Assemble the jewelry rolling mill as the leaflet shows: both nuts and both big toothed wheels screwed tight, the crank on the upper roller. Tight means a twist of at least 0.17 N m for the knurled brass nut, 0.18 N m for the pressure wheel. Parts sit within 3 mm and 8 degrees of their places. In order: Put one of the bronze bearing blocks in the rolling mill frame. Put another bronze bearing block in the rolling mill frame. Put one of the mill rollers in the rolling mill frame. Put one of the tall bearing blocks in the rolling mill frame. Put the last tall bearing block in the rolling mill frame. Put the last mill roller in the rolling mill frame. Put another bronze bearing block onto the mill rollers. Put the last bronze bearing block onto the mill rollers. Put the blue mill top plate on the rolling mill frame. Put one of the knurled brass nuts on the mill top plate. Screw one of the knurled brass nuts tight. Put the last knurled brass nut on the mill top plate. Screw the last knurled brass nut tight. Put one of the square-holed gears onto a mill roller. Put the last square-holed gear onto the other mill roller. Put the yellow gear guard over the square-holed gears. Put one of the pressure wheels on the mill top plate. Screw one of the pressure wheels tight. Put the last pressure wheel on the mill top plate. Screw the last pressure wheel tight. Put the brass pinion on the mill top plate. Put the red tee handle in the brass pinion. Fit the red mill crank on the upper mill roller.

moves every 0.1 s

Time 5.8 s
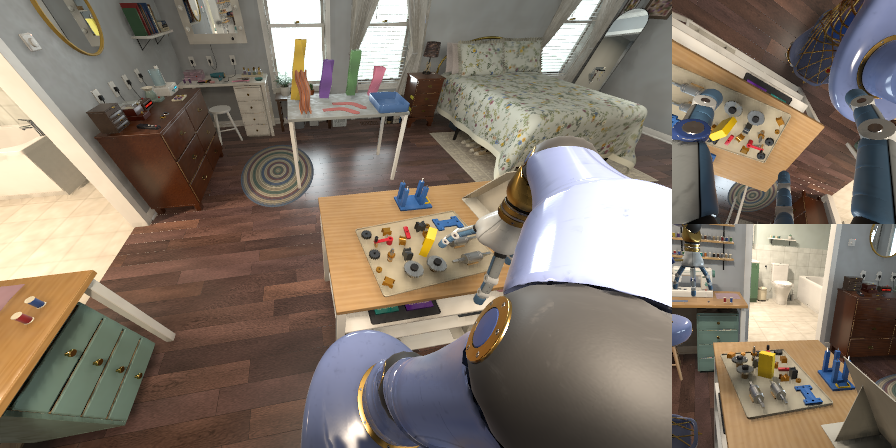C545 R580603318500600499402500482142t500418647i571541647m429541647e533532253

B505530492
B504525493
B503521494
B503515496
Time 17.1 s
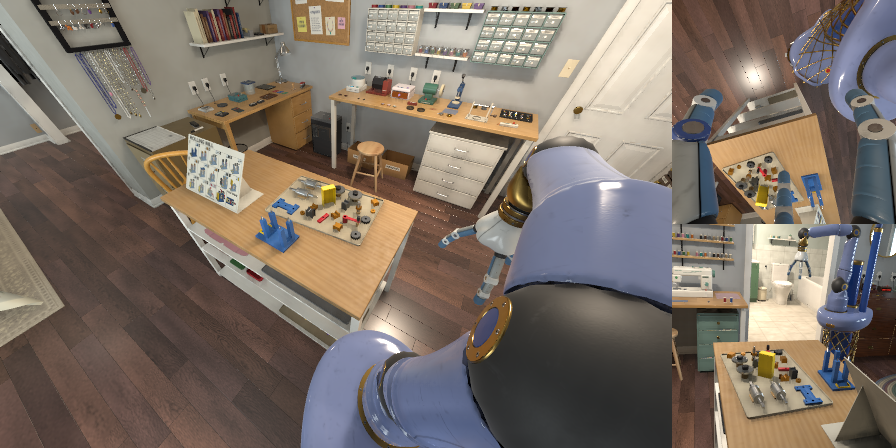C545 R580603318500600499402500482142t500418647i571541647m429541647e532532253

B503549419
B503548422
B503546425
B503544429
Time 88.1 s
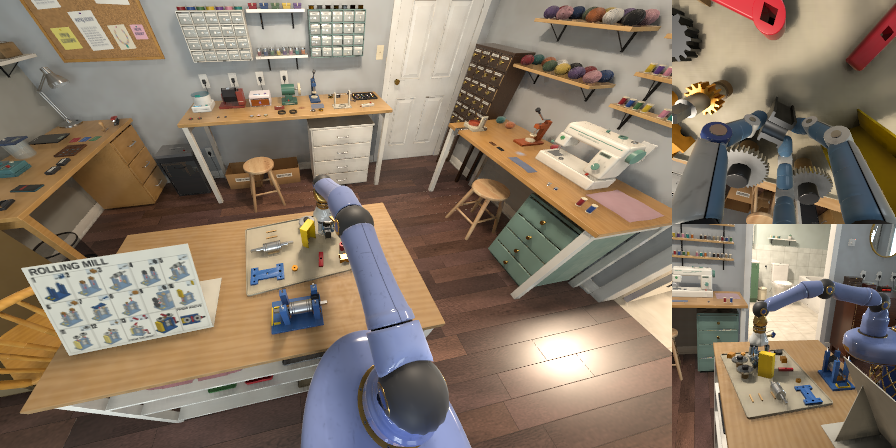C545 R489685419501600501401501483025t500470650i513509647m487510647e513599344

Ri501498499m498497498
Rt500507498i501496499m498495498
Ri501494499m498493499
R499498500i500492499m499493499
R500488500
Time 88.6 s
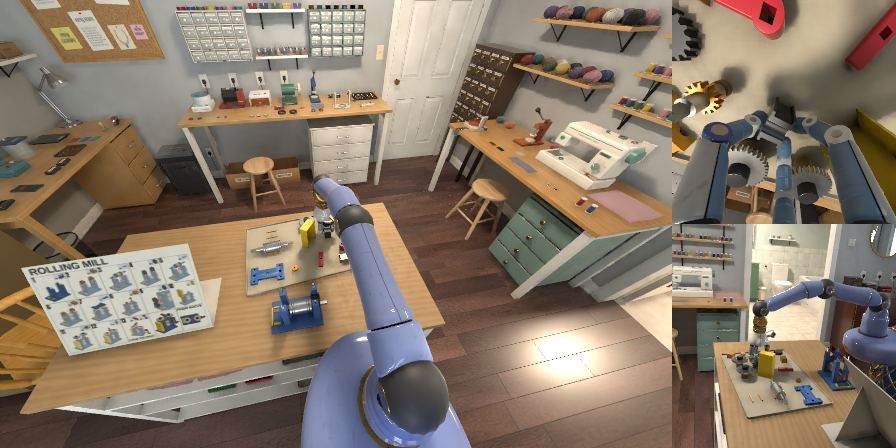C545 R489684418501600500401501483026t500470650i514508647m486508646e513599344

R500476500
R500470501501500500500
R500471500
R500482500
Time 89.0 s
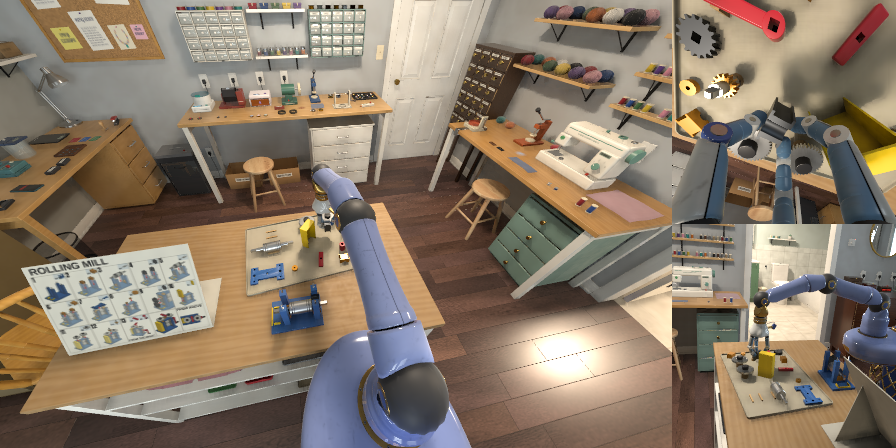C545 R489672419501600502401501483026t500469650i513508647m486508646e513592342

R501493500
hold
hold
R498487496
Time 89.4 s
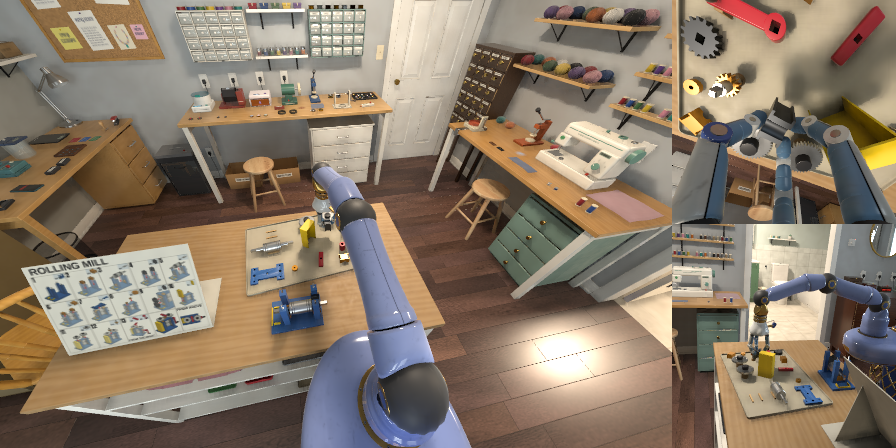C545 R489672419501600501401501483026t500469650i513508647m486508646e513592342

R496474491501500500500
R491465477
R487464462501500500500
R484468450501500500500
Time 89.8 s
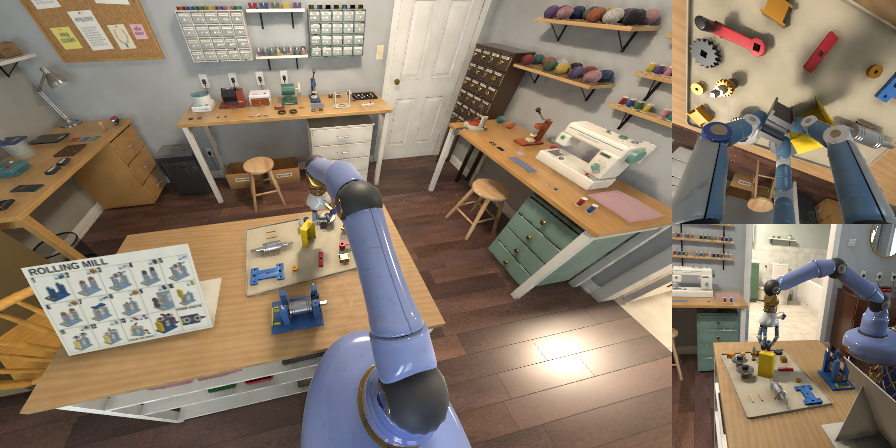C546 R486660409501600503401501483026t500469650i513508647m486508646e513574334

R482474444501499499500
R480480442501499499500
R479485440501500499500e493461457
R479489439501500499500
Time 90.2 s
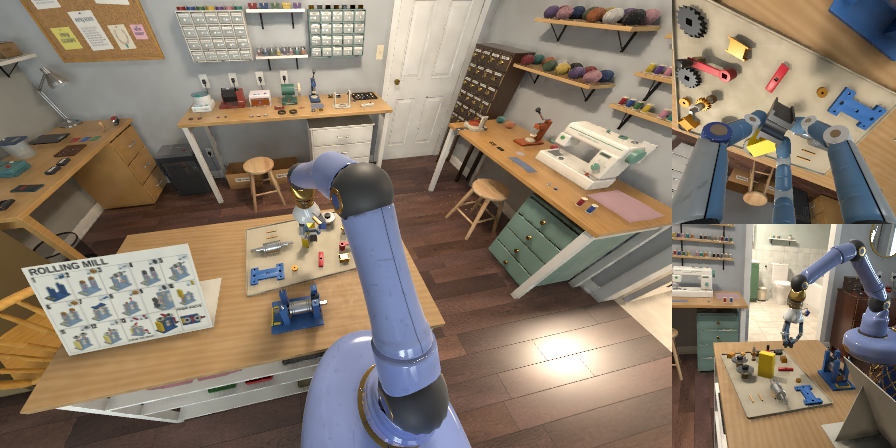C545 R476651382501600507402502483026t500469650i513508647m486508646e512553316

R479491439501499499500
R480493440
R479496439501500500500
R478498439501500499500
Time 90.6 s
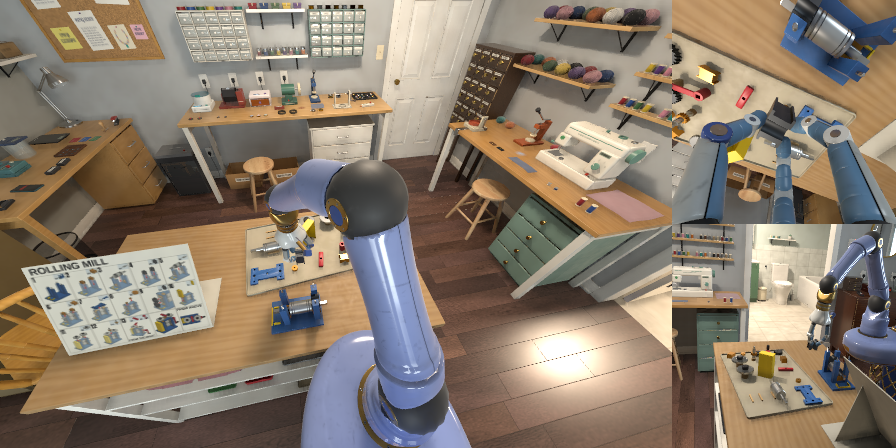C545 R468649356502599510402503482026t500469650i513508647m486508646e511542299

R479500439501499499500
R479504441
R481508445
R485512457
